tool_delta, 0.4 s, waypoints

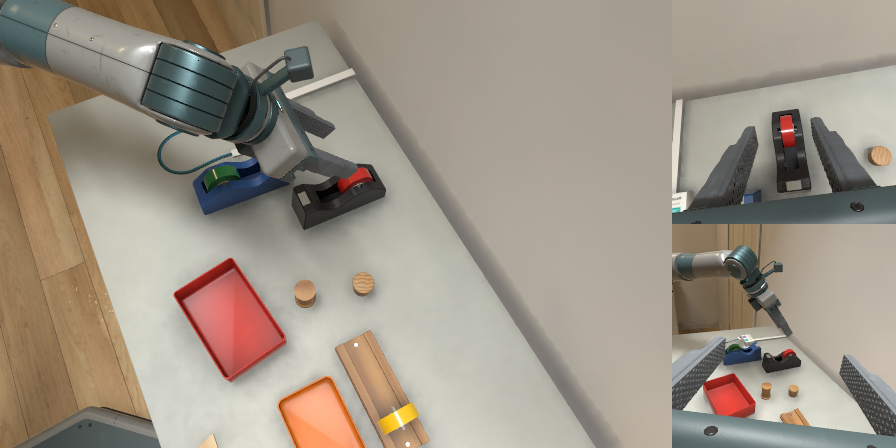R -6 432 -70, 4 18 98, 100 2 -4, 128. L 20 589 375, 54 80 27, 43 1 -90, 60. Camera 760, 3 91 41, 100 -4 0

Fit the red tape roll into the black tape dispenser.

done
